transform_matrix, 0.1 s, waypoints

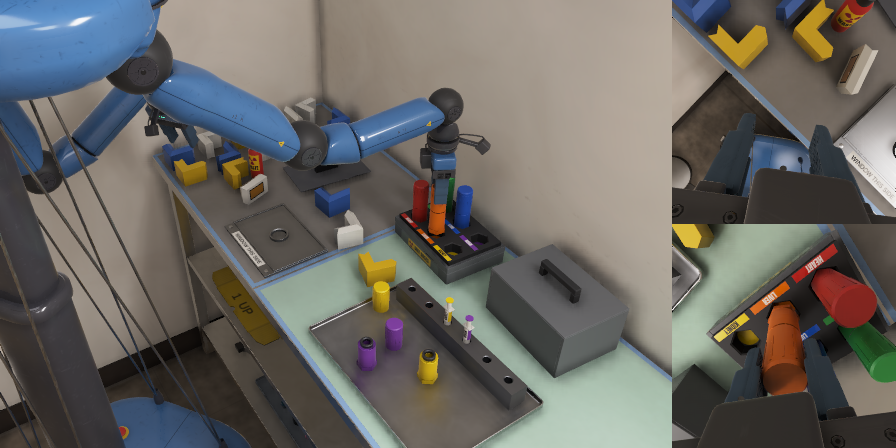R 521 -619 175, 0 -1 -100, 91 42 0, 36. L 458 25 212, 34 0 -94, 0 -100 0, 50. Base. Camera -739 -946 1104, 71 33 -62, 40 -91 -3
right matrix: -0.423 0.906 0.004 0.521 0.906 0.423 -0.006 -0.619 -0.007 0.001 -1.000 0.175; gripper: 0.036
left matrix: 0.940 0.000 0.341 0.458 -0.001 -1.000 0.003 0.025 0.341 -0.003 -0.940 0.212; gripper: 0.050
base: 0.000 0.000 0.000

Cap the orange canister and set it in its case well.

right matrix: -0.413 0.911 0.006 0.520 0.911 0.413 -0.005 -0.618 -0.007 0.003 -1.000 0.165; gripper: 0.026
left matrix: 0.942 0.000 0.336 0.457 0.000 -1.000 -0.001 0.026 0.336 0.001 -0.942 0.212
